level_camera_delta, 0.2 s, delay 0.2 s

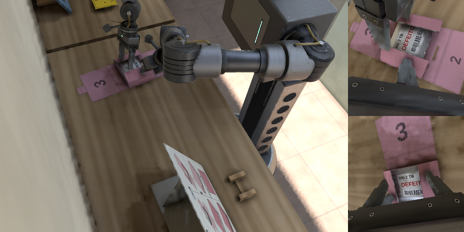R -154 993 948, -13 92 -37, -46 27 84, 85. L -81 1007 911, -54 81 23, 73 31 61, 0. Base. Camera 1062, 4 82 57, 100 -4 0

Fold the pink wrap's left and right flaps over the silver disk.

R503522493524500513501 L502506497524501511500
